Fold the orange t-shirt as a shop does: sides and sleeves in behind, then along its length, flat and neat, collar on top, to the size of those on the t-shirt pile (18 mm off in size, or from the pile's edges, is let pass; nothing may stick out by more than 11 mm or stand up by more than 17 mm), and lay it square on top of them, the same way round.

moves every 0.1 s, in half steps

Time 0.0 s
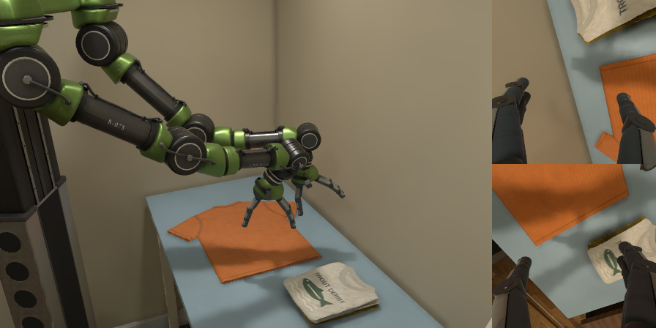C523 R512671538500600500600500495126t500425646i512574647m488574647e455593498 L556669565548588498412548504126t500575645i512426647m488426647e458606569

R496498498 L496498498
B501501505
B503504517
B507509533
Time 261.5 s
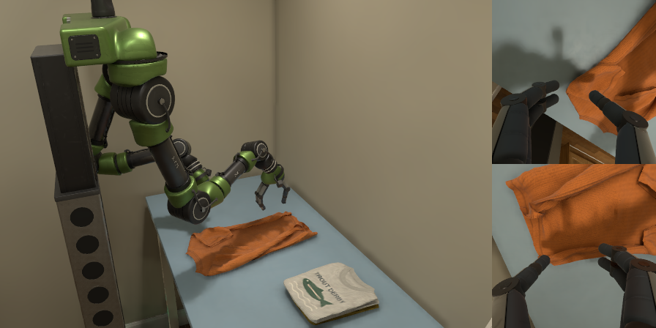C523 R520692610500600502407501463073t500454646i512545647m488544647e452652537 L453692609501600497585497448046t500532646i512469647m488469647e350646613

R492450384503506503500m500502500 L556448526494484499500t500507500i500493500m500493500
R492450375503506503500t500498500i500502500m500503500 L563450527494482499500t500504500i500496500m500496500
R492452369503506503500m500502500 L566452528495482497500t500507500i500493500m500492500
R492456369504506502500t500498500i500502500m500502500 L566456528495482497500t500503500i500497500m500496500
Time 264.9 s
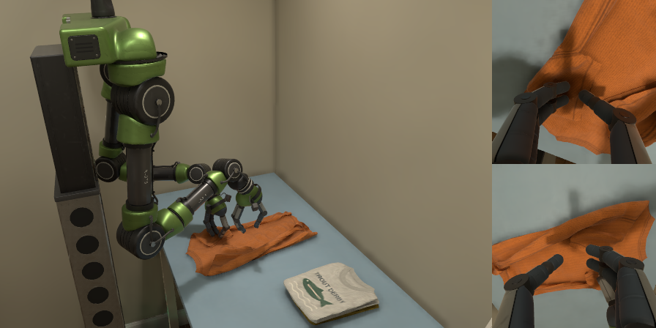C523 R496692569499600502406500467033t500475645i512526647m488526646e422656501 L467713593500600501575500434010t500514644i512487646m488487646e369654622

R471518495498500499500t500503501i500495500m500495500 L498514499t500495499i500505499m500504499
R473520496t500501501 L497508505t500505503i500496502m500495502
R475520497t500499502i500498501m500498501 L495504511t500504502
R475520497498498499500t500502500m500499500 L494500522m500496501
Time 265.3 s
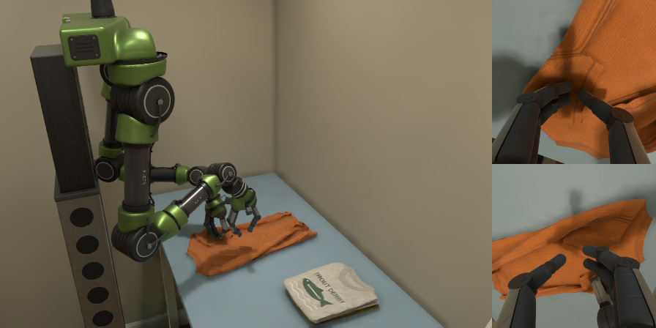C523 R492695568499600501406500467024t500479645i512521646m488521646e420655498 L467715593500600500575500434008t500513645i512488646m488488646e369654621

R475520497t500509497i500494498m500494498 L492498532
R478518496t500502500i500497500m500498500 L491500542
R481516498t500503499i500497499m500497499 L491500544
R486514498t500509497i500492498m500493498 L492500547
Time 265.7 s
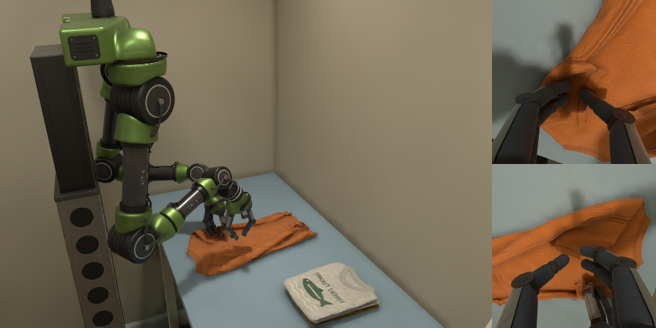C523 R488698568500600500406500466016t500484644i512517646m488517646e419654495 L466715600500600500575500434013t500516646i512486647m488485646e367653619

R487514499t500499501i500500501m500501501 L490500546
R489512499498500499500t500503500i500497500m500498500 L490500546
Rt500495503i500502502m500501502 L491500544
R496506500t500502500i500498500m500498500 L493498534i500499500
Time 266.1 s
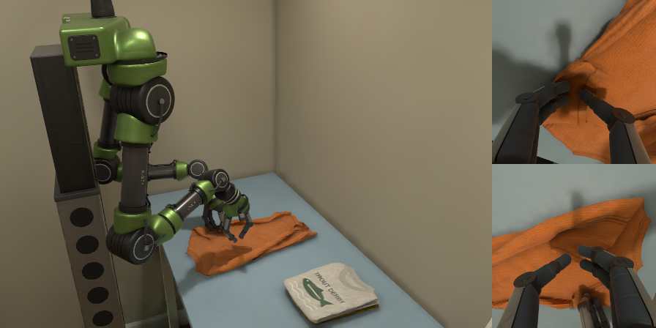C523 R486701568500600500406500466010t500487644i512514646m488515646e419654493 L464715607500600500575500434013t500516646i512486647m488485646e365652615

Rt500497501i500501501m500500501 L495500524
L498500514
L499500506
hold
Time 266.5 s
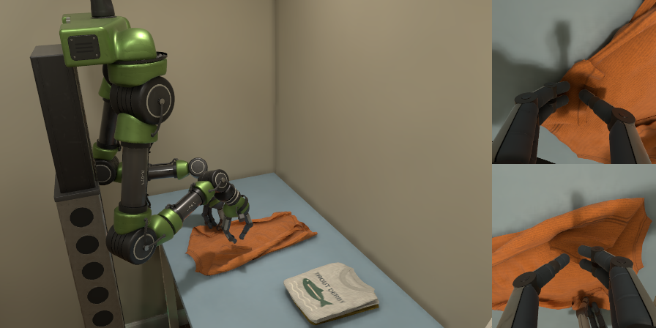C523 R486701568500600500406500466013t500485645i512514647m488515646e419654493 L464715611500600500575500434014t500516646i512485647m488485646e365652613

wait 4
L499500502
hold
hold
hold
R497506503 L499500502
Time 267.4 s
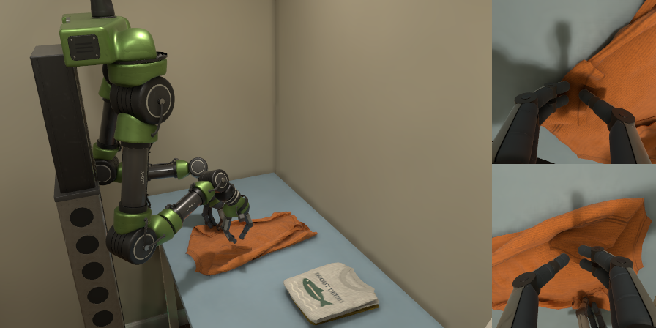C523 R486701568500600500406500466013t500484645i512515647m488515647e419654493 L464715611500600500575500434014t500516646i512485647m488485646e365652613

R492512507 L497500505
R487524514 L497500512500502500500
R485532517 L495500520
R484540519 L496500527
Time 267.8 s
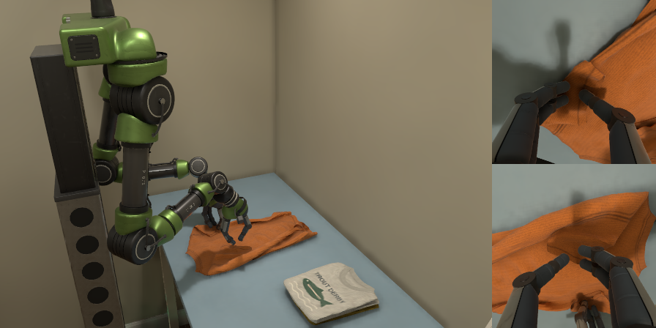C523 R485704570500600500406500466013t500484645i512515647m488515647e420654493 L463715613500600500575500433014t500516646i512485647m488485646e365652612

R485542517502500501500 L496500531
R486544516 L496502533
R490542513 L495502535
R492534507 L493500534
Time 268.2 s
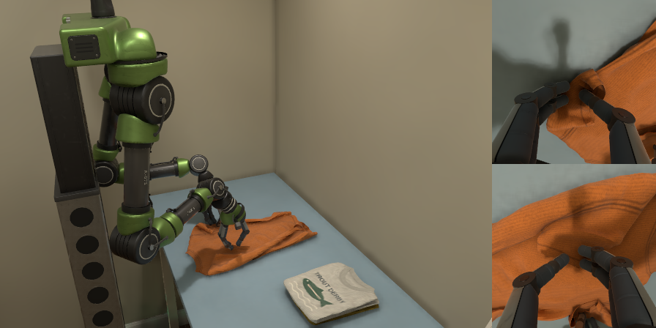C523 R482712573500600500406500466013t500484645i512515647m488515647e421654493 L463716618500600500574500433014t500516646i512485647m488485646e366653609

R497524503 L493500534
R499514497 L495500535
R502506492 L494502537
R505500485 L495502535
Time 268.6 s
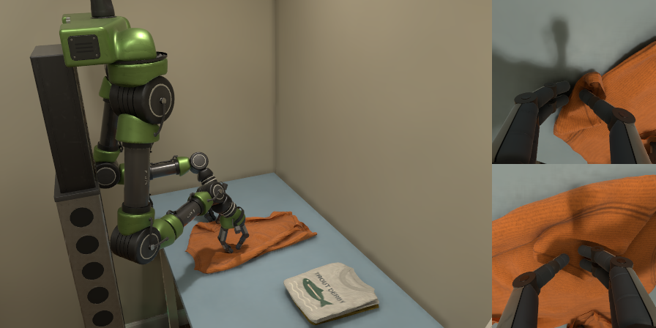C523 R482715573500600500406500466013t500484645i512515647m488515647e421654493 L462716624500600500574500433014t500516646i512485647m488485646e368653607

R509498476 L493502534
R513498466 L494502532t500499499
R516498461 L494502532
R517498459 L494502532
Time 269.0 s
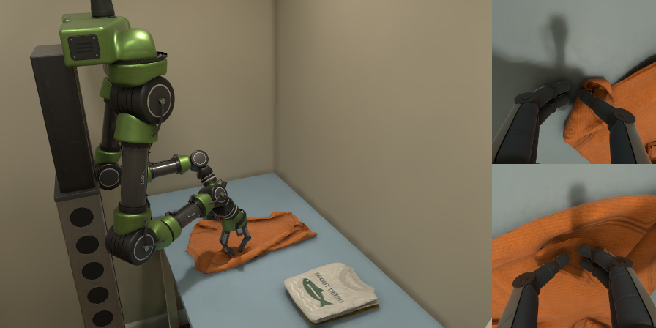C523 R484715568499600501406500466013t500484645i512515647m488515647e418654492 L461716630500600500574500433013t500516645i512485647m488485646e371653605

R518498457 L495502531
R518498456 L495500526t500501501
R521496455 L495500520
R519498454 L495500515
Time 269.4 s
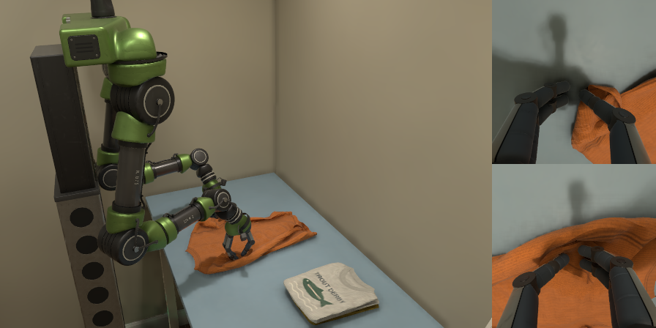C523 R487715561499600501406500466013t500484645i512515647m488515647e413652491 L461716635500600500574500433014t500516645i512485647m488485646e373654604

R521498455 L498502510
R519498454
R521498455
R519500454
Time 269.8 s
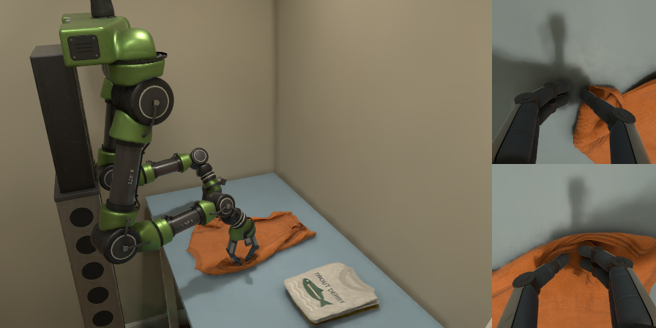C523 R491714553499600501406500466013t500484645i512515647m488515647e408651492 L461716636500600500574500433014t500517646i512485647m488485646e374654603

R520502456
R519502458
R517504464
R513502473 Lt500499500
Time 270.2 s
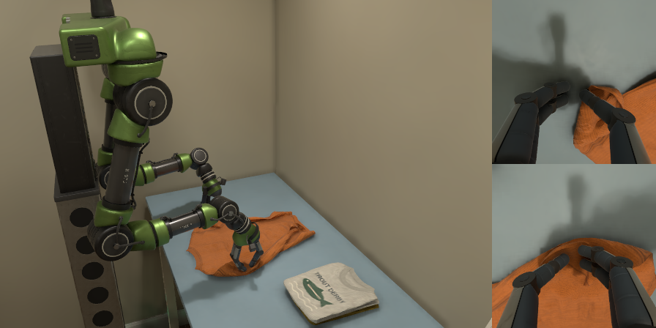C523 R494715546500600501406500466013t500484645i512515647m488515647e404651495 L461716636500600500574500433014t500517646i512485647m488485646e374654603

R507502481
hold
Ri500501500
hold
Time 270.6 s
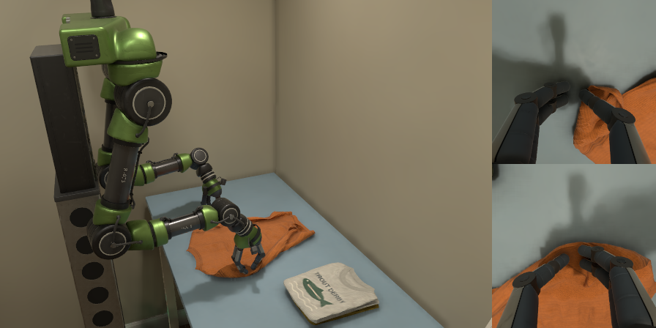C523 R495715543500600500406500466014t500484645i512515647m488515647e403651497 L461716636500600500574500433014t500516646i512485647m488485646e374654603

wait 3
R502500496500502500500
R503500493500504500500
R507500485500512500500
R509500480498518499500
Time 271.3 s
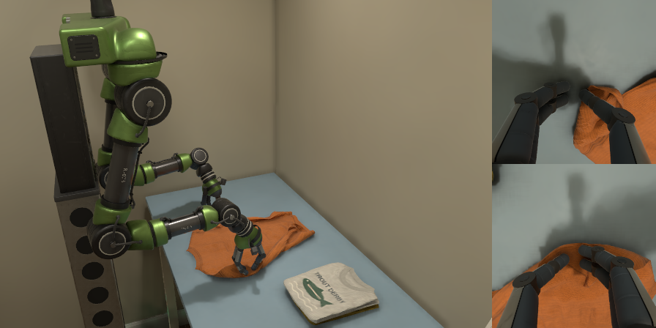C523 R496715542500600500405500468014t500484645i512515647m488515647e403651497 L461716636500600500574500433014t500516646i512485647m488485646e374654604

R513502473498524499500
R517502468498528499500
R518502466500530500500
R518500466500530500500
